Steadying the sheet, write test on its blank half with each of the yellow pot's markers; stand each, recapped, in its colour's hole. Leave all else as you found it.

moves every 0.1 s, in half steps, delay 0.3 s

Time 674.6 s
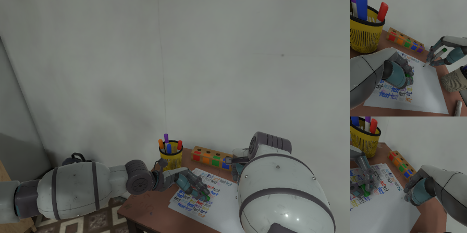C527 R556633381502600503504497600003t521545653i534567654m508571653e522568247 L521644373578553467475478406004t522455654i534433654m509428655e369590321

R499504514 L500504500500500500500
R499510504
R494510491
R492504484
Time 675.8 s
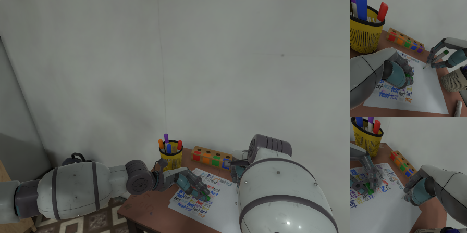C527 R554633379502600503505497600003t521546653i534568654m509571654e521569244 L521644373578553467475478406004t523455654i534433654m509428655e369590321

R510494503
R515496507t500509497i499496498m499493497
R511504506
R504512501
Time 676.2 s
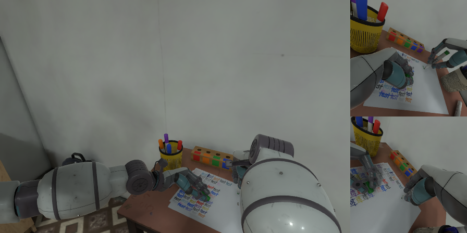C527 R555633378502600503504497600004t521545653i533567654m509571654e522568243 L521644373578553467475478406004t523455654i534433654m509428655e369590321

R508510493
R513504490
R514504495t501510497i499495498
R509504504t501512496i499494498
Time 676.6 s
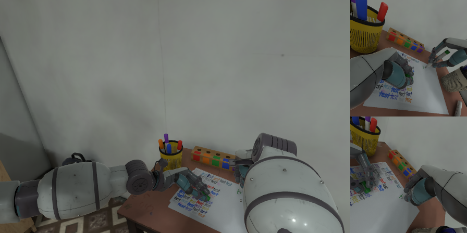C527 R557633379502600503504497600004t521545653i533568654m508571654e522568245 L521644373578553467475478406004t523455654i534433654m509428655e369590321

R500504510t501514496m500492496
R494504511t501514495i498493498
R492504507
R492504501
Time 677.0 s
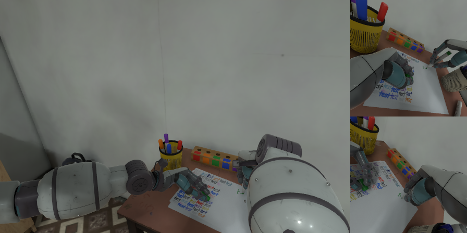C527 R559633379502600503504497600004t521545653i534567654m508571654e523567245 L521644373578553467475478406004t523455654i534433654m509428655e369590321

R488504496
R489504492
R493504490
R496504489
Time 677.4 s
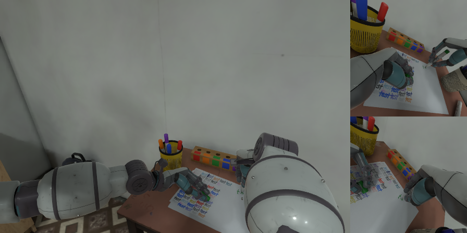C527 R558633380502600503505497600003t521545653i533567654m509571653e523567246 L521644373578552467475478406004t523455654i534433654m509428655e369590321

R498504489
R503504490
R508504493
R509502494
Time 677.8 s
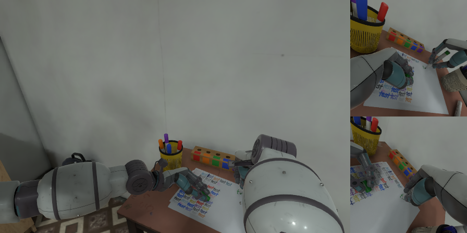C527 R556633378502600503504497600003t521545653i533567654m509571653e522568244 L521644373578552467475478406004t523455654i534433654m509428655e369590321

R507498498
R503494500
Rt500512497i499495498m500493497
Rt500509497i499496498m500494497
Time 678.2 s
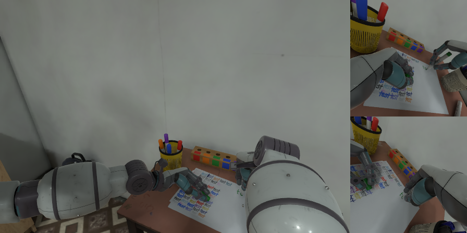C527 R557633376502600503505497600003t521545653i533567654m509571653e523568242 L521644373578553467475478406004t523455654i534433654m509428655e369590321

hold
Rt500510497
R503500500m500494498
R518500503
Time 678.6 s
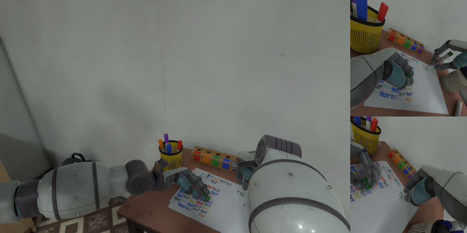C527 R558633376502600503504497600004t521545653i533567654m509571653e523567242 L521644373578553467475478406004t523455654i534433654m509428655e369590321

R532502504
R525506504
R509512502
R498508503
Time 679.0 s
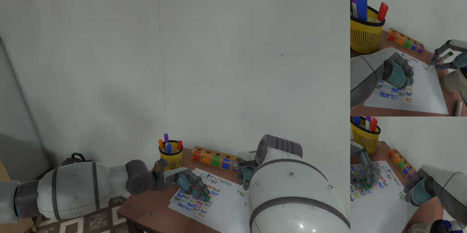C527 R559632377502600503505497600004t521545653i533567654m509571654e524567243 L521644373578553467475478406004t523455654i534433654m509428655e369590321

R494504505
R490504503t501512496i499495498m499493496
R490504500t501514496i498494498m499492496
R494504495t501515496
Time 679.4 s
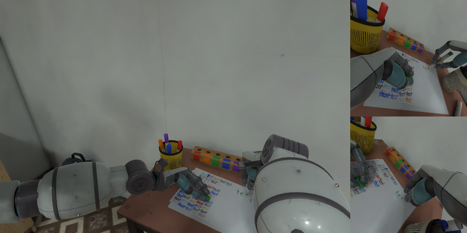C527 R562633377502600503504497600004t521545653i533567654m509571654e524566245 L521644373578553467475478406004t523455654i534433654m509428655e369590321

R498504493
R503504490
R504504488
R504504488
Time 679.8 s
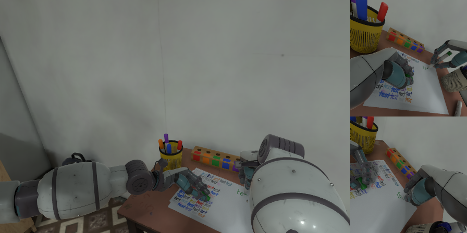C527 R560633378502600503504497600003t521545653i533567654m508571653e524567244 L521644373578553467475478406004t523455654i534433654m509428655e369590321

R500504490
R495504494
R490504497
R490504503
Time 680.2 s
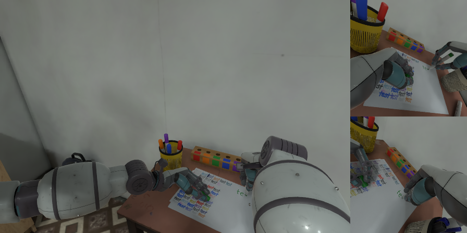C527 R561633376502600503504497600003t521546653i533568654m508571654e524567242 L521644373578553467475478406004t523455654i534433654m509428655e369590321

R492504507
R495498506
R502494504
R525494507t500511497m500493497
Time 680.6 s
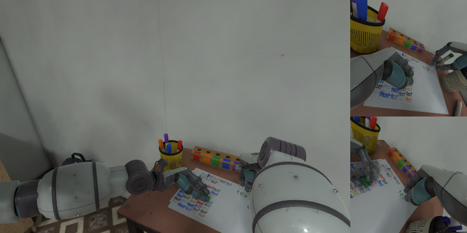C527 R559633375502600503504497600003t521546653i533568654m508571653e524567241 L521644373578553467475478406004t523455654i534433654m509428655e369590321

R544498511t500509497i499495498m500494497
R534506511
R512510504t500510497
R494508491t500512496i499494498m500493497
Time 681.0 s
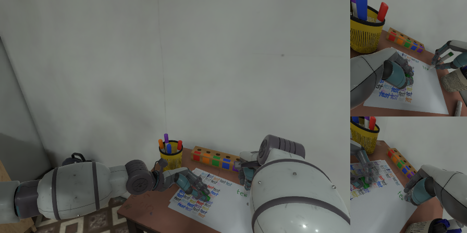C527 R561633376502600503504497600004t521545653i533568654m508571654e524567243 L521644373578553467475478406004t523455654i534433654m509428655e369590321

R491504483t500509497i499496499m500494498
R487504480
R489504482t500511497i499495498
R494504485t500513496i499494498m500493497
